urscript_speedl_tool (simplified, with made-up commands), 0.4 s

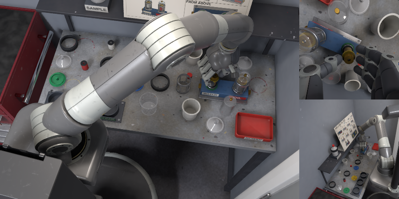R 239 1072 639, -6 100 -1, -96 -6 -25, 33, tips 0 -29 175, 30 24 177, 0 28 179, -30 24 177. Base. Camera 1199, -1 90 45, 100 1 0

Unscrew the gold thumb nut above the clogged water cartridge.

speedl(in_tool([0.002, 0.002, -0.001, 0.00, -0.08, 1.23]), a=5)
rq_move(200)
set_thumb([0.000, 0.003, 0.000])
set_index([0.000, 0.003, 0.001])
set_middle([0.000, 0.000, 0.000])
set_ring([0.000, 0.003, 0.001])
set_base([0.000, 0.000, 0.000])
